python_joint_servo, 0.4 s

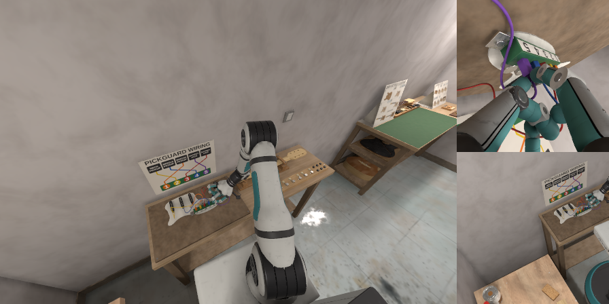R joints 16 49 111 60 54 -156, 513 50 916, 2 72 -69, 2 69 72, 38, tips 0 28 100, 9 -4 148, 16 21 108, -16 22 108, -9 -4 148. Torso joints 788. Base. Camera 20 154 1742, 69 -28 -67, -38 -93 0
arm.servo_j([0.287, 0.855, 1.939, 1.040, 0.942, -2.719])
arm.gripper.move(0.038)
arm.move_thumb(0.000, 0.028, 0.100)
arm.move_index(0.009, -0.004, 0.148)
arm.move_middle(0.016, 0.021, 0.108)
arm.move_ring(-0.016, 0.022, 0.108)
arm.move_little(-0.009, -0.004, 0.148)
torso.move(0.788)
base.move(0.000, 0.000, 0.000)

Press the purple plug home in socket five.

arm.servo_j([0.285, 0.857, 1.940, 1.043, 0.938, -2.721])
arm.gripper.move(0.039)
arm.move_thumb(0.000, 0.028, 0.099)
arm.move_index(0.018, -0.006, 0.148)
arm.move_middle(0.016, 0.022, 0.108)
arm.move_little(-0.018, -0.006, 0.149)
